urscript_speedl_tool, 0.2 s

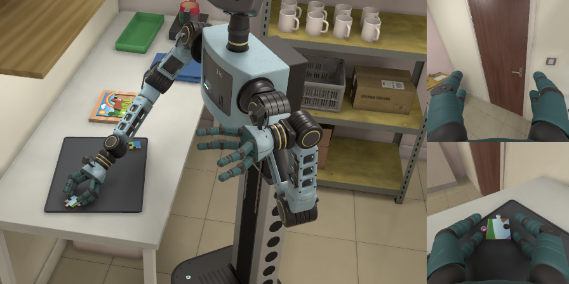R -420 1349 1445, -56 48 -67, -77 0 64, 52, tips 19 -34 131, 19 34 131, -19 34 131, -19 -35 131. L 30 754 952, -93 7 -36, -35 12 93, 112, tips 19 66 131, 19 -66 131, -19 -66 131, -19 66 131. Base. Camera 1381, 3 60 80, 100 -4 0

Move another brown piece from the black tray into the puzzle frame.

speedl(in_tool([0.000, 0.000, 0.000, 0.00, 0.00, 0.00]), a=5) # right
rq_move(158) # right
set_thumb([0.000, 0.026, 0.000]) # right
set_index([0.000, -0.024, 0.002]) # right
set_middle([0.000, -0.033, -0.003]) # right
set_ring([0.000, 0.028, 0.000]) # right
speedl(in_tool([0.000, 0.000, 0.000, 0.00, 0.00, 0.00]), a=5) # left
rq_move(0) # left
set_thumb([0.000, 0.000, 0.000]) # left
set_index([0.000, 0.000, 0.000]) # left
set_middle([0.000, 0.000, 0.000]) # left
set_ring([0.000, 0.000, 0.000]) # left
set_base([0.000, 0.000, 0.00])
